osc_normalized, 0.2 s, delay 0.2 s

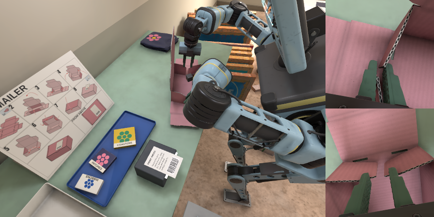R 517 -230 77, 2 1 -100, -99 -17 -2, 28. L 477 1 33, 50 9 -86, 17 -99 0, 11. Base. Camera 423 593 641, 19 -63 -75, -96 -27 -2

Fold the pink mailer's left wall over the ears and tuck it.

[-0.003, -0.004, 0.002, 0.004, -0.003, 0.010, 0.30, 0.000, 0.000, -0.004, 0.000, 0.000, 0.000, 0.87, 0.000, 0.000, 0.000]
